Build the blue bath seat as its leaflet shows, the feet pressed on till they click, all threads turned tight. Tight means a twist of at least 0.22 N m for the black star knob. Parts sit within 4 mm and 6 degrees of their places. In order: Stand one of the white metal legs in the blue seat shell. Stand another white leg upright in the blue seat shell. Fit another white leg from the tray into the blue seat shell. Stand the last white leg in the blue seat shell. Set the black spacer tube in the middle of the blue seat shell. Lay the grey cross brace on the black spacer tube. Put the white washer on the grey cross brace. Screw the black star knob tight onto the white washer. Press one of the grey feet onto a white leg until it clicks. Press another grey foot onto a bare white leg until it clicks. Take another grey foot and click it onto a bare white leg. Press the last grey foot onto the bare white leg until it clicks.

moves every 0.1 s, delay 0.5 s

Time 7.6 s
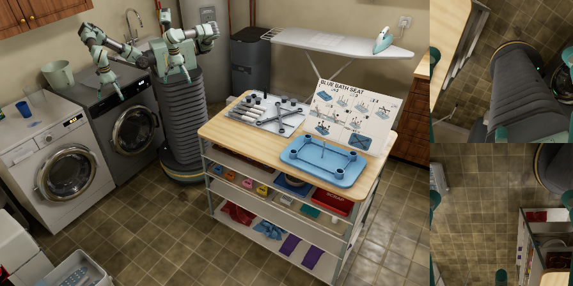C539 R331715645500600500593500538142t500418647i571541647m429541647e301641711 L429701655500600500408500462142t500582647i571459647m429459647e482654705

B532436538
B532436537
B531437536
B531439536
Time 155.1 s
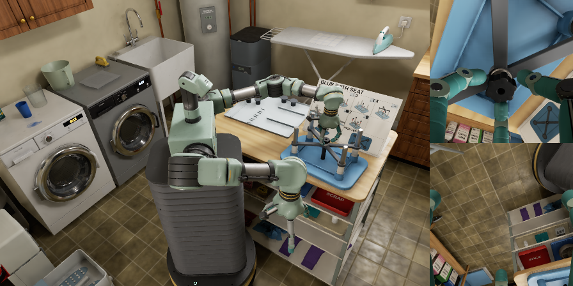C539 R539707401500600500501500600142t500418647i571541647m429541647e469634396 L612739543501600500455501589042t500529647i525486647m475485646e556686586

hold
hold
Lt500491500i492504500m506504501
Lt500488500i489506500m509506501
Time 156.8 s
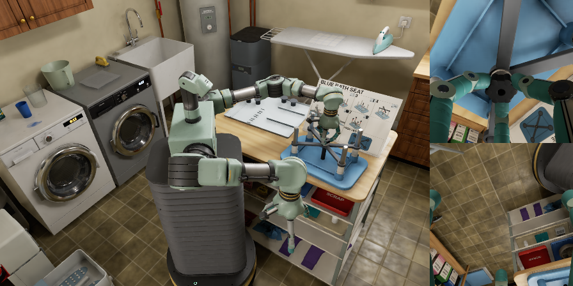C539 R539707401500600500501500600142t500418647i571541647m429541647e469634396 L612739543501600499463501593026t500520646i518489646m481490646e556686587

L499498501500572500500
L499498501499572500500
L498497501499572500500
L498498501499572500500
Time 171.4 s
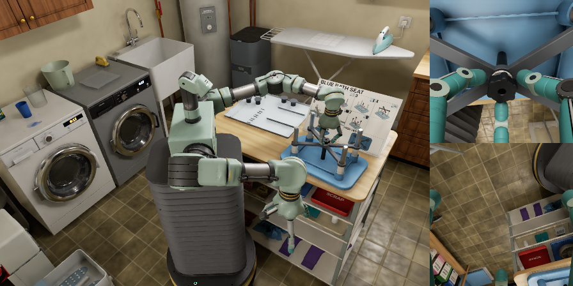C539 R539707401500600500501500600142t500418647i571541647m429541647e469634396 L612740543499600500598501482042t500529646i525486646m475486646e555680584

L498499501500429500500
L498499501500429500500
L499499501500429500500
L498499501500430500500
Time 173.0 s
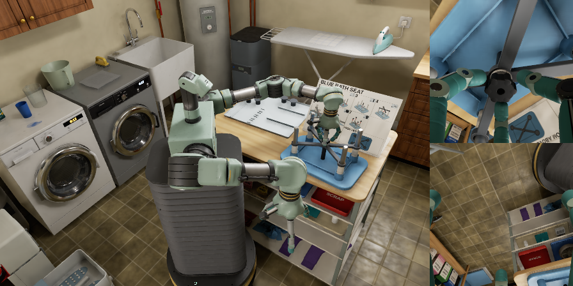C539 R539707402500600500501500600142t500418647i571541647m429541647e469634396 L612740543501600499442501581042t500529646i525486646m475486646e556687586

Lt500499499i498501499m501501499
Lt500496497i493504496m506503497
Lt500492495i488507493m511506494
Lt500490495i487508493m513507494
hold
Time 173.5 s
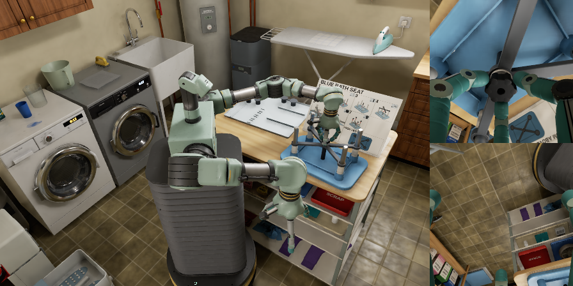C539 R539707401500600500501500600142t500418647i571541647m429541647e469634396 L612740543501600499442501581030t500522647i520489647m479488646e556687586

L499498502500508500500t500491496m511506495
L499498502500522500500
L499498502500539500500
L499498501500553499500
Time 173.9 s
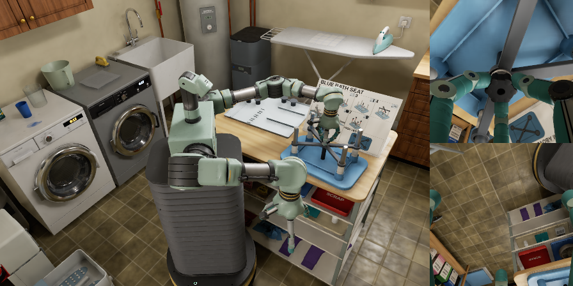C539 R539707401500600500501500600142t500418647i571541647m429541647e469634396 L612740543501600499442501581026t500520646i518490646m481489646e556687586

L499498502500563500500
L499498501500568500500
L498498501500570500500
L498498501500571500500
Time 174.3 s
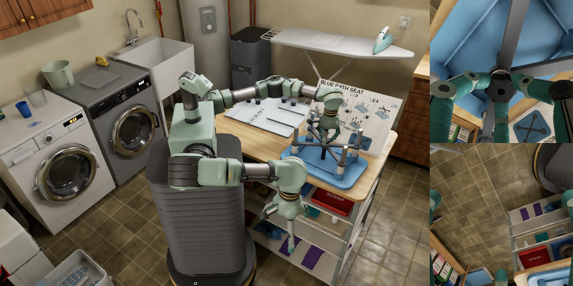C539 R539707401500600500501500600142t500418647i571541647m429541647e469634396 L612740543500600499453501588026t500520646i518490646m481489646e556687586

L498498502500572500500
L498498502500572500500
L498498502499571500500
L498498501499571500500
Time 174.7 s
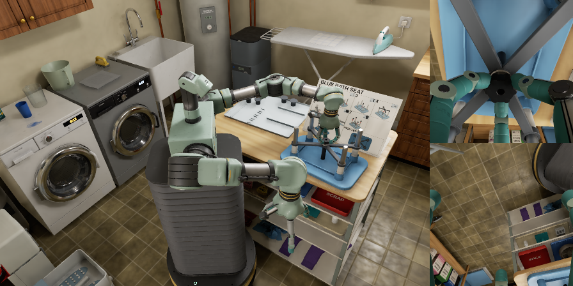C539 R539707401500600500501500600142t500418647i571541647m429541647e469634396 L612740543500600499518501598026t500520646i518489646m481489646e556685586

L499498501500571500500i489508494m513506494
L498498501500571500500
L498498502500571500500t500493497i492508495m511504495
L498498502500572500500
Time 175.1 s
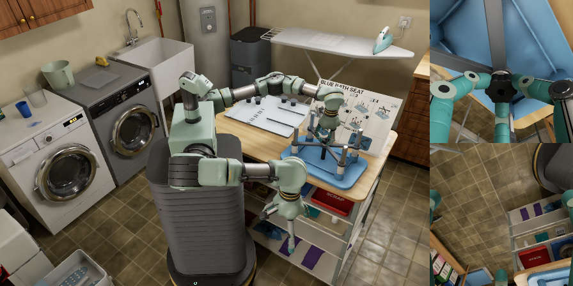C539 R539707401500600500501500600142t500418647i571541647m429541647e469634396 L612740543499600499583501556026t500520646i518489646m481490646e555682585

L499498502500572500500t500492497i491507495m512504495
L499498502500572499500t500490496i489508494m513505494
L499498502500571500500
L498499502500571500500
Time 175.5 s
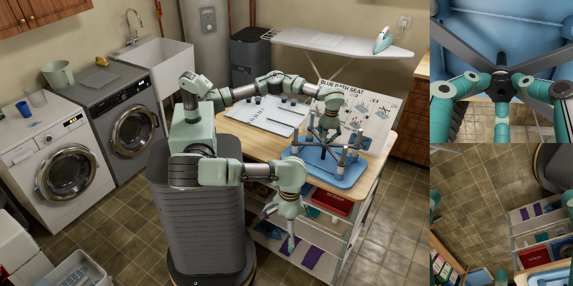C539 R539707402500600500501500600142t500418647i571541647m429541647e469634396 L612740543499600500598501481026t500520646i518490646m481490646e555680584

L499498502500571500500
L498498502499571500500
L499498502500571500500
L499498502500571500500
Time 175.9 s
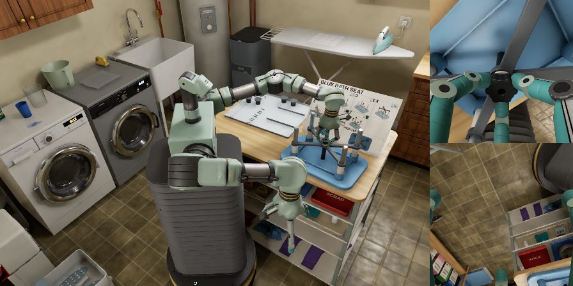C539 R539707401500600500501500600142t500418647i571541647m429541647e469634396 L612740543499600501547501412026t500521646i518490646m481490646e555678583

L499498502500572500500
L498499502500572500500
L498499502500568500500
L498498502500560500500
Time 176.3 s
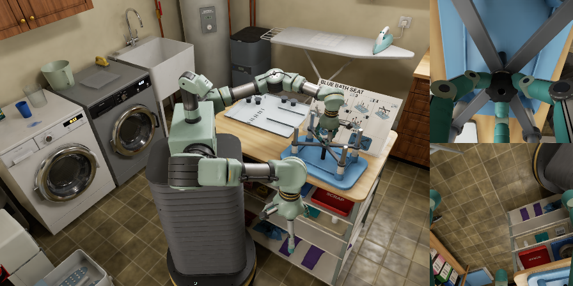C539 R539707401500600500501500600142t500418647i571541647m429541647e469634396 L612740543500600501481501402026t500521646i518490646m481490645e555677583

L499498502500545500500
L499498501500527500500
hold
Lm511506495
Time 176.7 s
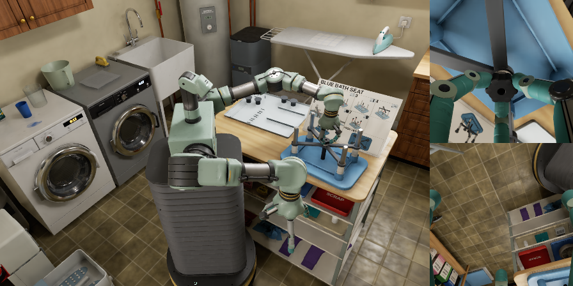C539 R539707401500600500501500600142t500418647i571541647m429541647e469634396 L612740543501600501412501452026t500521646i518491646m482490645e554675584

hold
hold
Lt500493497i491505496m508504496
Lt500498499i497502499m503501499
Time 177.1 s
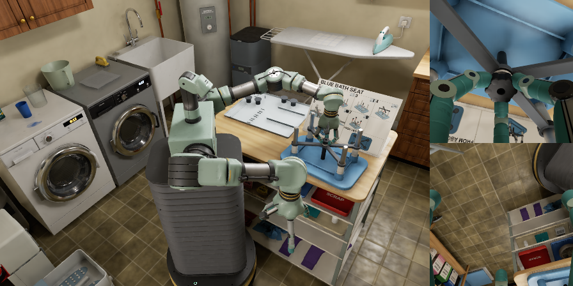C539 R539707401500600500501500600142t500418647i571541647m429541647e469634396 L612740543501600501401501489026t500521646i519491646m482490645e554675584

Lt500501500i501500500m499500500
Lt500502500i502499500m498499500
Lt500503500i503498500m497498500
L498499501t500504500i503498500m497498500
Lt500505500i504497500m496498500
Li503497500m497498500
Lm498498501
hold
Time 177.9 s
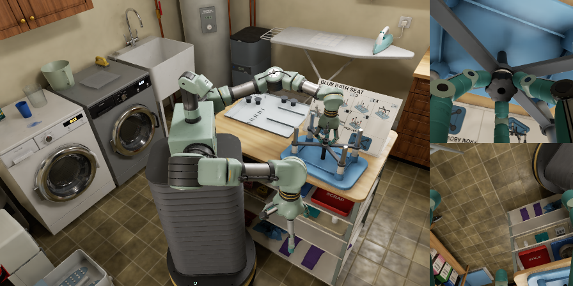C539 R539707402500600500501500600142t500418647i571541647m429541647e469634396 L612740543501600501400501491031t500524646i521490646m480489646e554675583

L498499502500498500500
L498499502500486500500
L499499501500471500500
L499499501500454500500
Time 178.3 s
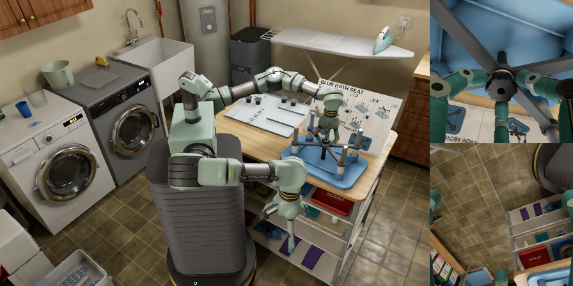C539 R539707401500600500501500600142t500418647i571541647m429541647e469634396 L612740543501600501400501491040t500528646i525486646m476486646e554675583

L499499501500441500500e502509497
L498499501500434499500
L498499501500430499500
L498499501500429499500
L499499501500429500500
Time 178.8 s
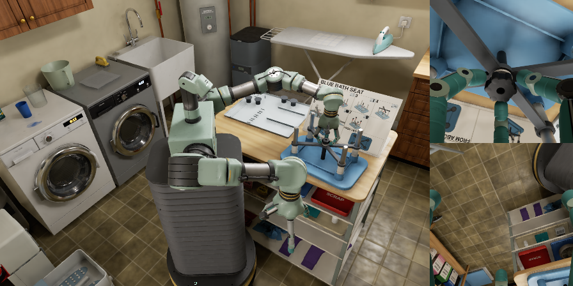C539 R539707402500600500501500600142t500418647i571541647m429541647e469634396 L612740543501600501404501473041t500529646i525486646m475485647e554675583

L499498501500429500500
L499498501500429500500
L498498501500429499500
L498499501500429499500
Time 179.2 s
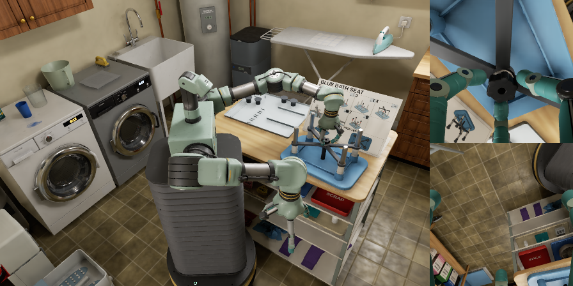C539 R539707401500600500501500600142t500418647i571541647m429541647e469634396 L612740543500600502445501416041t500529646i525486646m475485647e555677584

L498499502500429500500
L498499501499428500500
L499499502500428500500
L499499501500429500500
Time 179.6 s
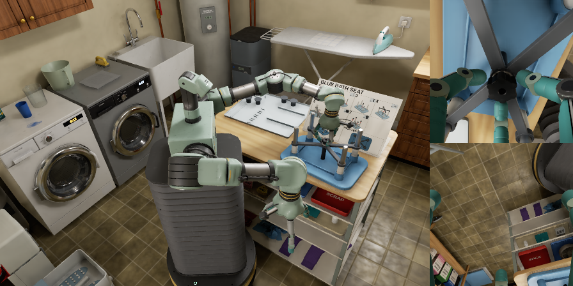C539 R539707401500600500501500600142t500418647i571541647m429541647e469634396 L612740543499600501511501401041t500529646i525486646m475485647e555678583

L499499501500429500500
L498499501500429500500
L498499502500429500500
L498499501500429500500
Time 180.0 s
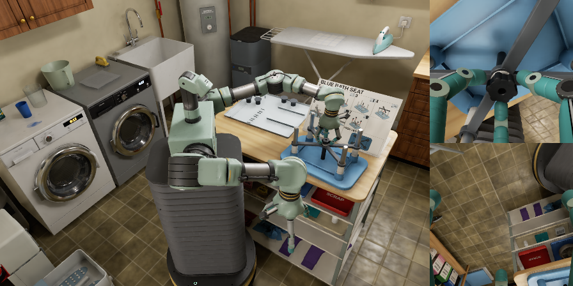C539 R539707402500600500501500600142t500418647i571541647m429541647e469634396 L612740543499600500578501438041t500529646i525486646m475485647e555679584

L499499501500429500500
L498499501500429500500e502509499
L498499501500428500500
L498499501500428500500
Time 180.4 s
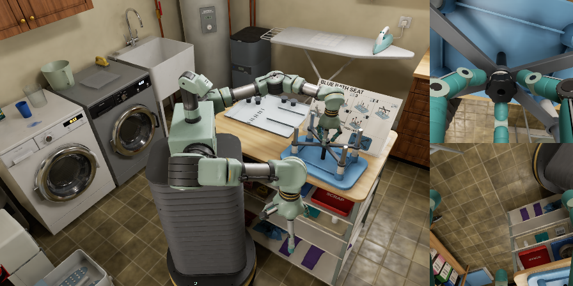C539 R539707401500600500501500600142t500418647i571541647m429541647e469634396 L612740543499600499599501511041t500529646i525486646m475485647e555681585

L498499501500429500500
L499499501500430500500
L499498501500436500500
L499498501500446500500
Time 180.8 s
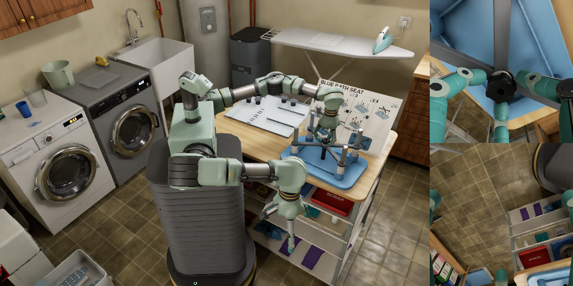C539 R539707401500600500501500600142t500418647i571541647m429541647e469634396 L612740543500600499554501584041t500529646i525486646m475485647e556683586

L498499501500464500500
hold
hold
hold
